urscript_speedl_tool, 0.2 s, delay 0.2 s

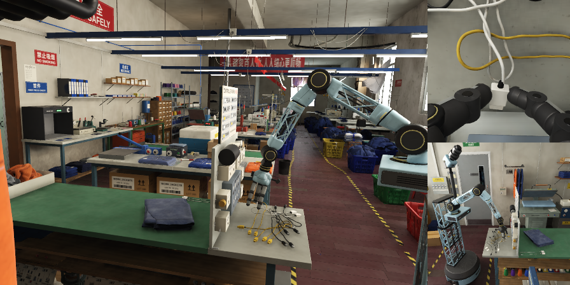R 264 584 1689, -19 98 8, -29 2 -96, 17, tips 0 -20 175, 30 94 177, 0 20 177, -30 94 176. Base. Camera 702, 0 15 99, 100 -3 0

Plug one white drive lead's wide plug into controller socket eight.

speedl(in_tool([-0.089, 0.082, -0.012, -0.12, -0.03, -0.30]), a=5)
rq_move(253)
set_thumb([0.000, 0.015, -0.008])
set_index([0.000, 0.000, 0.000])
set_middle([0.000, -0.019, -0.015])
set_ring([0.000, 0.000, 0.000])
set_base([0.000, 0.000, 0.00])
